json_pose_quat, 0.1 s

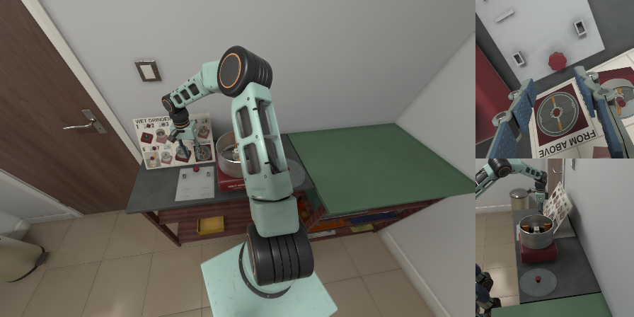R 580 85 136, -2 -1 -100, 49 87 -2, 54. Base. Camera -8 103 713, 61 -28 -75, -41 -91 0
{"arm": {"position": [0.580, 0.085, 0.136], "rotation": [0.008, -0.253, -0.967, 0.009], "gripper": 0.054}, "base": [0.000, 0.000, 0.000]}

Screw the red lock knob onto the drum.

{"arm": {"position": [0.583, 0.088, 0.094], "rotation": [0.003, -0.259, -0.966, 0.010]}}
